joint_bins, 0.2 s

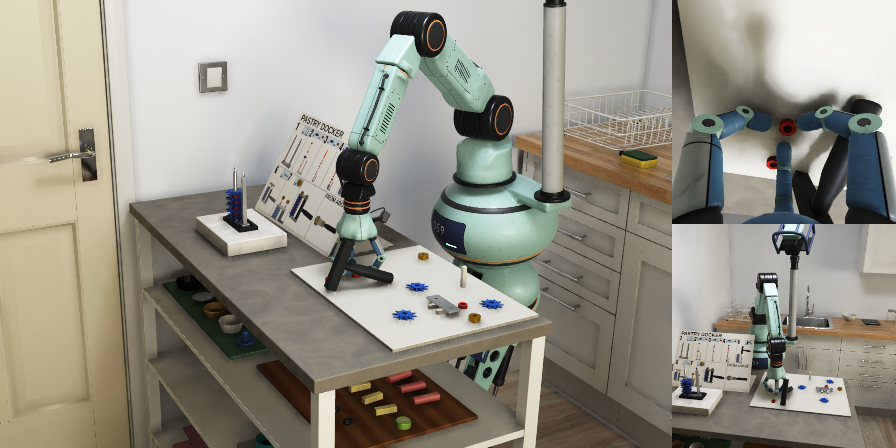R joints -21 40 102 -3 33 -50, 466 180 878, 0 0 -100, 28 96 0, 33, tips 0 -24 133, 22 12 133, -21 12 133. Torso joints 308. Base. Camera 1498 1942 1717, -46 -82 -33, -88 48 1

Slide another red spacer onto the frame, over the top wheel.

128 130 128 128 126 128 47 128 129 127 126 127 126 130 127 126 128 128 128 128
